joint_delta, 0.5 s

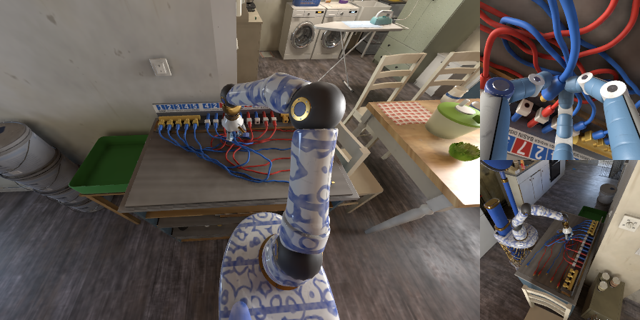R joints 11 32 38 93 -31 52 -56, 579 139 99, 23 -1 -97, -8 100 -2, 10, tips 0 -18 145, 9 8 142, -1 9 140. Torso joints 494. Base. Head -4 53. Camera 14 146 650, 60 -4 -80, -7 -100 0

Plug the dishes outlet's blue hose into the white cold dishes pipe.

R448646459322459525471532t500540469i464475458m531474458 B500500500
